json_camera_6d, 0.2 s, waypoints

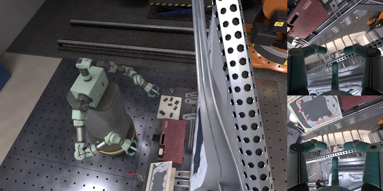R -51 450 1702, 78 53 35, 61 -76 -22, 47, tips 0 -31 133, 27 16 133, -27 16 133. L 134 -17 1997, 78 53 35, 33 -80 50, 46, tips 0 31 133, 27 -15 133, -27 -16 133. Base. Camera 2492, -9 -56 -83
{"right": {"position": [-0.051, 0.450, 1.702], "rotation": [-0.146, -0.387, 0.911, 0.614, -0.757, -0.223], "gripper": 0.047, "thumb": [0.000, -0.031, 0.133], "index": [0.027, 0.016, 0.133], "middle": [-0.027, 0.016, 0.133]}, "left": {"position": [0.134, -0.017, 1.997], "rotation": [-0.542, 0.272, 0.795, 0.325, -0.804, 0.497], "gripper": 0.046, "thumb": [0.000, 0.031, 0.133], "index": [0.027, -0.015, 0.133], "middle": [-0.027, -0.016, 0.133]}, "base": [0.000, 0.000, 0.000]}

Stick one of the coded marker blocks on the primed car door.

{"right": {"position": [-0.052, 0.449, 1.702], "rotation": [-0.146, -0.386, 0.911, 0.613, -0.758, -0.223], "gripper": 0.047, "thumb": [0.000, -0.031, 0.133], "index": [0.027, 0.016, 0.133], "middle": [-0.027, 0.016, 0.133]}, "left": {"position": [0.133, -0.018, 1.997], "rotation": [-0.541, 0.273, 0.795, 0.325, -0.804, 0.497], "gripper": 0.047, "thumb": [0.000, 0.032, 0.133], "index": [0.027, -0.015, 0.133], "middle": [-0.027, -0.016, 0.133]}, "base": [0.033, 0.055, 0.019]}
